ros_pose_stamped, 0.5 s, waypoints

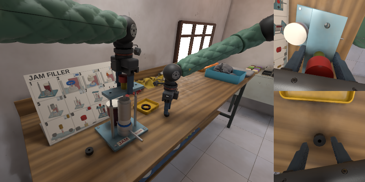R 688 -240 44, 0 0 -100, 40 -92 0, 50. L 726 17 229, 0 0 -100, -100 0 0, 58. Base. Camera 330 309 443, 68 -61 -42, -66 -75 2
right_pose: {position: {x: 0.6884, y: -0.2398, z: 0.0441}, orientation: {x: -0.979, y: -0.202, z: 0.001, w: 0.002}}
right_gripper: {position: 0.0496}
left_pose: {position: {x: 0.7260, y: 0.0171, z: 0.2285}, orientation: {x: -0.707, y: 0.707, z: 0.002, w: 0.000}}
left_gripper: {position: 0.0578}
base: {forward: 0.0000, left: 0.0000, turn_left: 0.000}

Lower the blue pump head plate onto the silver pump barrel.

right_pose: {position: {x: 0.6884, y: -0.2401, z: 0.0441}, orientation: {x: -0.979, y: -0.202, z: 0.001, w: 0.002}}
left_pose: {position: {x: 0.7263, y: 0.0172, z: 0.2166}, orientation: {x: -0.707, y: 0.707, z: 0.002, w: 0.000}}
left_gripper: {position: 0.0478}
